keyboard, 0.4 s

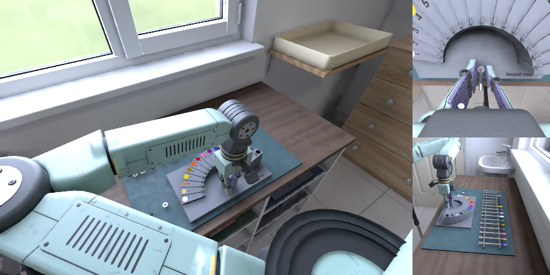R 55 502 308, 0 100 0, 86 0 51, 18. Base. Camera 546, -2 70 71, 100 3 0

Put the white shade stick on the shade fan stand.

> r3 z11
